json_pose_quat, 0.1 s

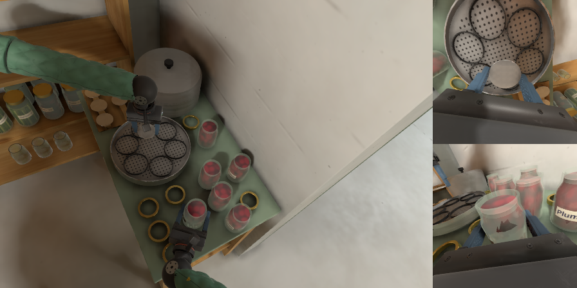R 672 -60 882, 90 40 -17, 41 -91 0, 77. L 764 260 956, 0 0 -100, -60 80 0, 64. Base. Camera 374 -191 1811, 51 22 -83, 60 -78 16
{"right": {"position": [0.672, -0.060, 0.882], "rotation": [0.135, -0.749, -0.157, -0.630], "gripper": 0.077}, "left": {"position": [0.764, 0.260, 0.956], "rotation": [0.001, -0.315, 0.949, 0.000], "gripper": 0.064}, "base": [0.000, 0.000, 0.000]}

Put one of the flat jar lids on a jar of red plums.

{"right": {"position": [0.671, -0.060, 0.881], "rotation": [0.135, -0.749, -0.157, -0.629], "gripper": 0.068}, "left": {"position": [0.747, 0.202, 0.967], "rotation": [0.000, -0.312, 0.950, -0.001], "gripper": 0.054}}
